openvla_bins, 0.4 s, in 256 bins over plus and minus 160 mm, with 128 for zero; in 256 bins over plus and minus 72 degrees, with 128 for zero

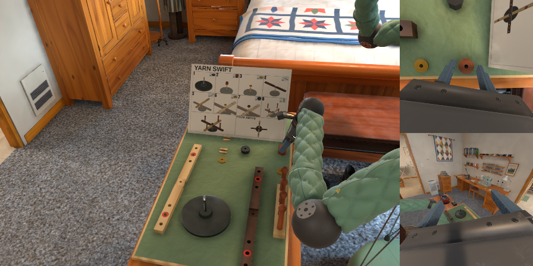R 411 -502 1063, -77 48 -41, -63 -65 43, 110. L 336 49 1368, -29 64 71, 42 -58 70, 50. Camera 964, -6 -78 -62

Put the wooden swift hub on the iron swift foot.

128 128 128 128 128 128 255 127 135 134 128 128 128 116
